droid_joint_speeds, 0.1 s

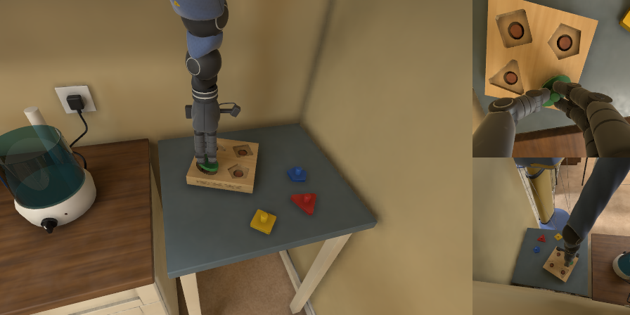R joints 107 18 135 105 38 4 57, 516 -706 83, 0 0 -100, -7 100 0, 4, tips 0 -12 176, 15 12 178, -15 16 178. Torso joints 857. Base. Camera 431 -177 551, 1 -75 -67, -100 -5 5

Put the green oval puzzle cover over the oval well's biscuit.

[-0.03, -0.01, 0.00, -0.02, 0.02, 0.00, 0.08, 1.00, 0.000, 0.000, 0.000, 0.000, 0.000, 0.000, 0.000, 0.000, 0.000, 0.003, 0.000, 0.000, 0.00]
